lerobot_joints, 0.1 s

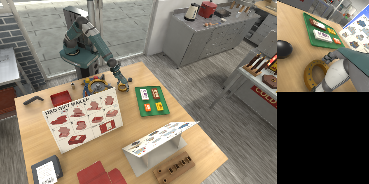R joints -78 33 96 13 0, 181 616 17, 0 0 -100, 22 98 0, 96, tips 15 -9 124, 24 103 125, 7 103 125. Torso joints 475. Base. Camera 980 984 1007, -63 -17 -76, -41 90 13
{"j1.pos": -77.5, "j2.pos": 33.1, "j3.pos": 96.4, "j4.pos": 13.5, "j5.pos": 0.4, "grip.pos": 100, "thumb_x.pos": 14.8, "thumb_y.pos": -8.6, "thumb_z.pos": 124.1, "index_x.pos": 23.5, "index_y.pos": 102.7, "index_z.pos": 125.0, "middle_x.pos": 6.6, "middle_y.pos": 102.6, "middle_z.pos": 125.3, "t1.pos": 475.1, "forward.pos": 0.0, "left.pos": 0.0, "turn_left.pos": 0.0}

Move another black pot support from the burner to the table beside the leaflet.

{"j1.pos": -77.2, "j2.pos": 30.5, "j3.pos": 95.9, "j4.pos": 16.4, "j5.pos": -0.5, "grip.pos": 100, "thumb_x.pos": 14.9, "thumb_y.pos": -9.4, "thumb_z.pos": 123.8, "index_x.pos": 24.3, "index_y.pos": 103.2, "index_z.pos": 124.6, "middle_x.pos": 6.5, "middle_y.pos": 102.4, "middle_z.pos": 125.3, "t1.pos": 475.1, "forward.pos": 0.0, "left.pos": 0.0, "turn_left.pos": 0.0}
